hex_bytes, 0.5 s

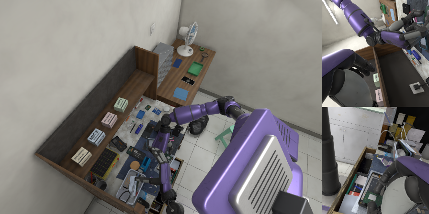R 148 1522 534, 32 92 -23, -56 -1 -83, 15, tips 29 52 196, 30 110 198, 11 77 118, -18 73 105, -38 71 95. L -31 1229 375, -84 28 46, -43 16 -89, 168, tips 26 19 216, 37 -182 218, 7 -183 219, -22 -184 213, -49 -181 180. Camera 1552, 5 83 56, 100 -6 0

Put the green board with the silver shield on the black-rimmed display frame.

7F27F68CD7FB8197FAFFE80C8197F18007F07FA80080E7DE8048057DC8078087E1800800800800800800000800800800800800800800800800800800800800800800
